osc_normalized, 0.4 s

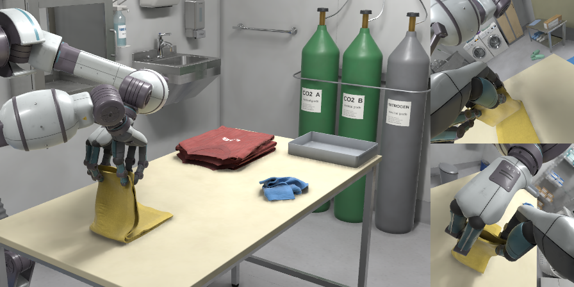R 746 36 175, 1 -6 -100, -7 100 -6, 3, tips 21 35 153, 30 57 153, 6 59 154. L 651 23 171, 0 -6 -100, -6 100 -6, 4, tips 22 -58 151, 30 -81 154, 6 -84 153. Base. Camera 1885 -1125 764, -56 77 -29, 81 59 0

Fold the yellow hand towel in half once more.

[-0.014, 0.158, -0.142, -0.198, -0.003, -0.001, 1.00, 0.000, 0.000, 0.000, 0.000, 0.000, 0.000, 0.000, 0.000, 0.000, -0.011, 0.155, -0.135, -0.197, -0.013, 0.000, 1.00, 0.000, 0.000, 0.000, 0.000, 0.000, 0.000, 0.000, 0.000, 0.000, 0.000, 0.000, 0.000]
